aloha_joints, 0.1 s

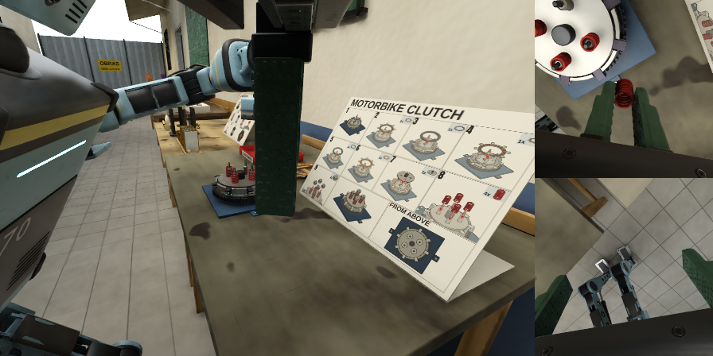R joints 159 65 -91 111 -61 114 -107, 398 -338 253, 0 0 -100, -35 -94 0, 110. L joints 134 37 -83 97 102 -103 120, 515 178 147, -1 1 -100, 84 -54 -1, 18. Torso joints 336. Base. Camera 389 -398 307, 21 91 -36, 98 -22 1
[2.344, 0.642, -1.457, 1.696, 1.787, -1.799, 2.087, 0.17, 2.781, 1.128, -1.582, 1.938, -1.072, 1.995, -1.862, 1.00, 0.336, 0.000, 0.000, 0.000]

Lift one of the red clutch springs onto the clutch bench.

[2.342, 0.519, -1.489, 1.603, 1.770, -1.756, 2.108, 0.07, 2.784, 1.126, -1.580, 1.935, -1.069, 1.998, -1.862, 1.00, 0.335, 0.000, 0.000, 0.000]
